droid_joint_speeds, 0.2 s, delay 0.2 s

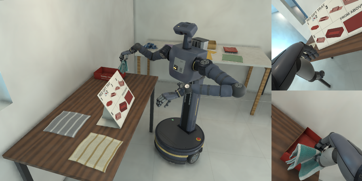R joints 150 123 -122 135 37 -96 49, 357 -547 989, 18 -19 -97, 65 -71 26, 6, tips 9 39 123, 21 58 125, 3 62 126, -13 55 123, -27 55 109. L joints 69 79 -85 138 22 -37 63, 470 198 913, 38 -19 -91, -81 41 -42, 47, tips 15 -16 125, 21 -78 126, 4 -78 126, -13 -78 122, -28 -81 110. Torso joints 620. Base. Camera 1258 1058 1703, -47 -72 -50, -83 55 -1

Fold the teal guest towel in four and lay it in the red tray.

[-0.01, 0.02, 0.03, 0.00, -0.01, 0.00, -0.01, 0.99, 0.000, 0.000, 0.000, 0.000, 0.000, 0.000, 0.000, 0.000, 0.000, 0.000, 0.000, 0.000, 0.000, 0.000, 0.000, 0.01, -0.03, -0.01, -0.04, 0.04, 0.04, -0.06, 0.52, 0.000, 0.000, 0.000, 0.000, 0.000, 0.000, 0.000, 0.000, 0.000, 0.000, 0.000, 0.000, 0.000, 0.000, 0.000, 0.000, 0.000, 0.000, 0.00]
